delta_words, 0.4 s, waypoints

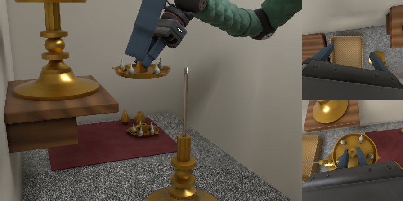R -20 143 863, -59 75 -31, -47 0 88, 25. L -14 50 411, -33 93 -13, -2 13 99, 110. Base. Camera 1205, 0 27 96, 100 0 0

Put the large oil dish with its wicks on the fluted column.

R right 39 up 68 near 101 tipnear 1 ccw 12 close 25 L right 0 tipaway 0 B500500500
